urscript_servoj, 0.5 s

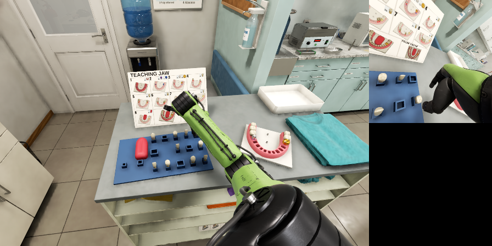R joints 23 38 100 -115 58, 473 -464 132, -14 -1 -99, 28 -96 -3, 25, tips 14 19 124, 15 75 126, 7 44 74, -10 40 66. Torso joints 779. Base. Head -42 42. Camera 112 -56 661, 55 -50 -67, -67 -74 0
servoj([0.3988, 0.6563, 1.7447, -2.0126, 1.0183])
rq_move(189)
set_thumb([0.014, 0.019, 0.124])
set_index([0.015, 0.075, 0.126])
set_middle([0.007, 0.044, 0.074])
set_ring([-0.010, 0.040, 0.066])
set_torso([0.779])
set_base([0.000, 0.000, 0.0000])
set_head([-0.7317, 0.7324])

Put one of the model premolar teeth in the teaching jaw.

servoj([0.3340, 0.4182, 2.0164, -1.8848, 0.6552])
rq_move(188)
set_thumb([0.015, 0.019, 0.124])
set_base([0.000, 0.000, -0.0002])
